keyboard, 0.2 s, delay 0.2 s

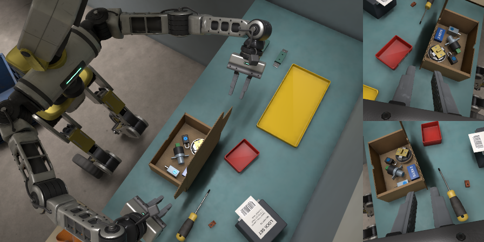R -80 874 131, 47 72 51, 73 0 -68, 22. L 154 874 486, -28 72 -64, -92 0 40, 26. Base. Camera 1099, -3 91 41, 100 3 0

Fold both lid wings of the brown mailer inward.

R> d5 f7 w5 L> a3 f6 s5 x4
